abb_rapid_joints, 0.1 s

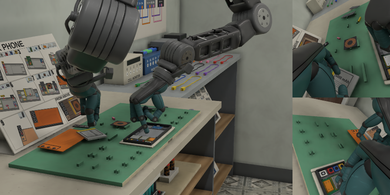R joints -28 24 -60 117 -24 -46 31, 108 55 44, -10 11 -99, 76 65 0, 0, tips 21 44 80, 17 48 125, 6 43 74, -10 40 66. L joints -12 47 -43 121 42 -44 -26, 240 106 55, -5 -2 -100, -34 94 0, 13, tips 17 -27 107, 17 -67 108, 6 -44 74, -10 -40 66. Torso joints 534. Base. Camera -337 1139 419, 37 -90 -24, -93 -38 -1
T_ROB_R: MoveAbsJ [-28.1,24.2,-59.9,116.8,-23.6,-46.1,31.1], vmax, fine, tool0;
T_ROB_R: g_MoveTo 0.0;
T_ROB_R: Set_thumb [20.9,43.8,80.3];
T_ROB_R: Set_index [17.2,48.1,124.6];
T_ROB_R: Set_middle [6.3,43.4,74.5];
T_ROB_R: Set_ring [-10.4,40.3,66.1];
T_ROB_L: MoveAbsJ [-12.3,47.3,-42.9,120.6,41.9,-43.9,-26.5], vmax, fine, tool0;
T_ROB_L: g_MoveTo 13.2;
T_ROB_L: Set_thumb [17.5,-27.1,106.6];
T_ROB_L: Set_index [17.2,-67.1,107.8];
T_ROB_L: Set_middle [6.3,-43.6,73.9];
T_ROB_L: Set_ring [-9.9,-40.5,65.7];
Set_torso [533.9];
Set_base [0.0,0.0,0.0];

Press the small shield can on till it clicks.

T_ROB_R: MoveAbsJ [-27.2,23.9,-59.6,115.2,-22.8,-45.1,31.0], vmax, fine, tool0;
T_ROB_R: Set_thumb [20.8,43.9,80.3];
T_ROB_R: Set_index [17.2,47.8,124.9];
T_ROB_R: Set_middle [6.1,43.2,75.2];
T_ROB_R: Set_ring [-9.5,39.6,66.2];
T_ROB_L: g_MoveTo 12.7;
T_ROB_L: Set_thumb [17.5,-27.3,106.5];
T_ROB_L: Set_index [17.6,-66.6,107.8];
T_ROB_L: Set_middle [6.3,-43.6,73.5];
T_ROB_L: Set_ring [-9.9,-40.5,65.8];
